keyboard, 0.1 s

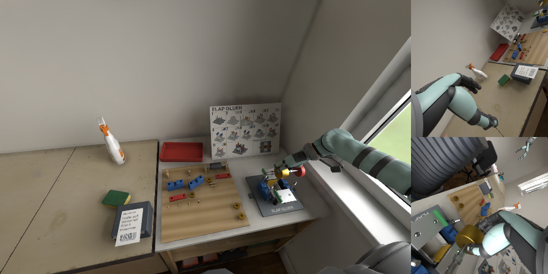R 336 506 386, -5 96 26, -98 0 -19, 24, tips 13 20 104, 17 57 105, 3 57 105. L -469 280 61, 0 100 0, -14 0 -99, 64, tips 13 -1 104, 17 -78 106, 3 -77 105. Base. Head -22 36. Camera 1399, 3 66 75, 100 -4 0

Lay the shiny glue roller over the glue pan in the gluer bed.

R> d4 f12 s1 x15
